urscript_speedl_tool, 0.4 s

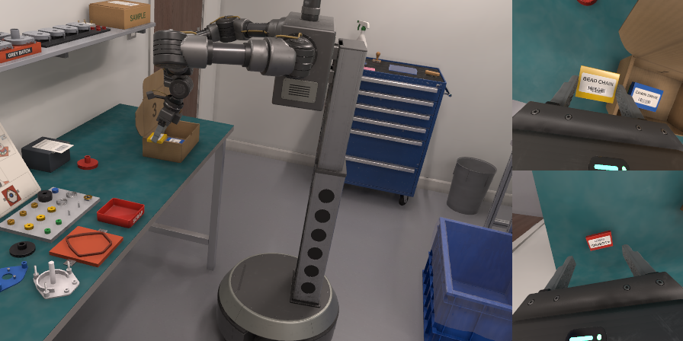R -355 707 2063, -21 98 -3, 14 0 -99, 86. L -288 662 1576, -38 93 4, 11 0 99, 69. Base. Camera 791, 5 44 90, 99 -11 0

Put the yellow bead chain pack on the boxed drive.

speedl(in_tool([0.000, 0.000, 0.000, 0.00, 0.00, 0.00]), a=5) # right
rq_move(55) # right
speedl(in_tool([-0.052, 0.256, -0.002, -0.05, 0.00, 0.14]), a=5) # left
rq_move(101) # left
set_base([0.000, 0.000, 0.000])
